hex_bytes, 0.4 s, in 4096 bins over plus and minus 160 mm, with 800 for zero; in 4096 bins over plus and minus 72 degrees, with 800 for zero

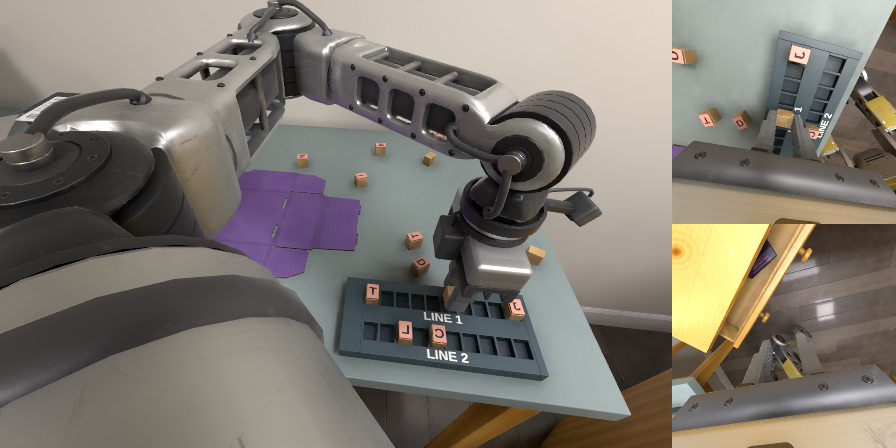R 403 271 -246, 0 100 0, -12 0 -99, 34. L 148 331 206, 0 100 0, -13 0 -99, 21. Base. Head 54 46. Camera 384, 0 72 70, 100 0 0

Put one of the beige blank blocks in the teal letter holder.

800800800800800800B158007FF885800800800FFF800800800800800
